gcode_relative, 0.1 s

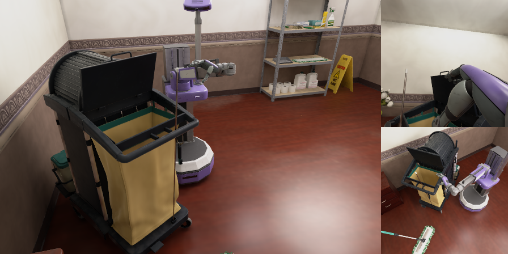R 767 -41 1230, 48 -79 -38, -34 -56 75, 93, tips 5 -8 121, 22 103 119, 4 105 122, -13 106 119, -29 101 99. Camera 2171 -404 1652, -86 19 -47, 23 97 -2

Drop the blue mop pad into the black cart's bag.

G91 G1 X-0.1 Y0.8 Z0.1
